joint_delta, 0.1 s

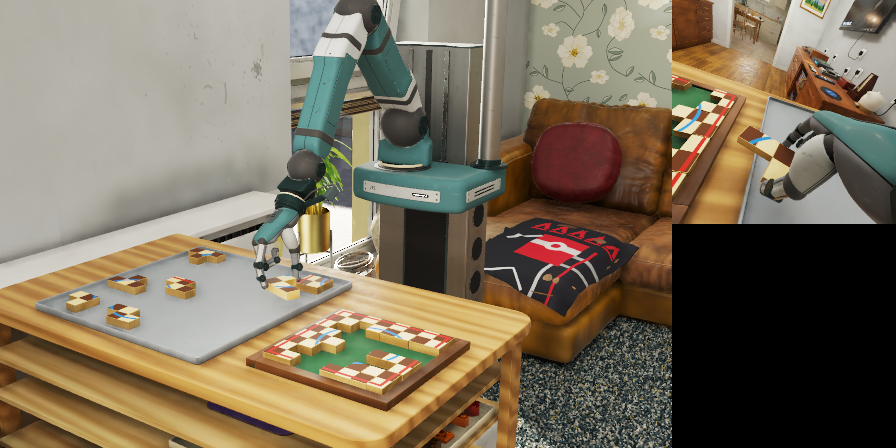R joints -3 34 119 -13 28, 610 57 75, 11 29 -95, 94 -33 0, 36, tips 15 12 125, 15 82 125, 7 43 65. Torso joints 561. Base. Camera 1786 1024 610, -79 -56 -27, -58 82 0

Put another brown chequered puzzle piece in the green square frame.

R439529427544500485t501506500i500494500m500500500 B500500500
